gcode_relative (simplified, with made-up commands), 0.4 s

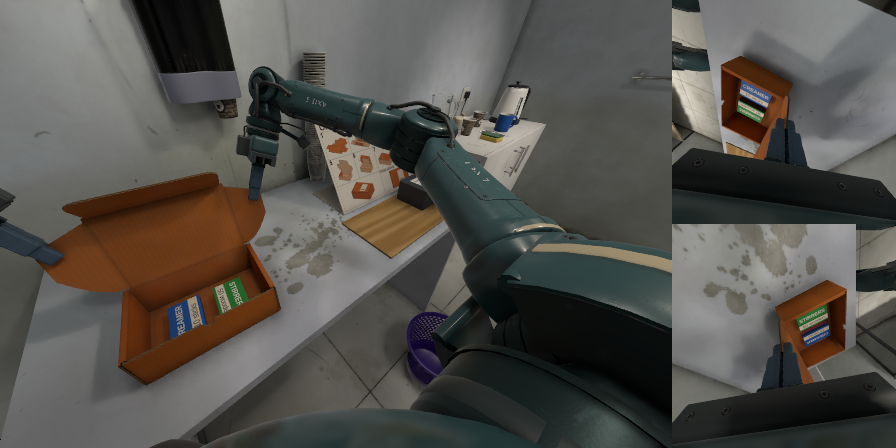R 554 -152 191, -12 40 -91, -97 17 20, 2. L 555 167 190, -12 -40 -91, 97 17 -20, 2. Base. Head -35 37. Camera 99 -50 436, 65 -46 -61, -58 -82 0

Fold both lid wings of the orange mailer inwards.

T1 G91 G1 X-20.5 Y5.6 Z2.2 A-2.4 B-4.6 C-18.6 S0.0
T2 G91 G1 X-21.0 Y-6.2 Z2.3 A2.3 B-4.7 C18.8 S0.1
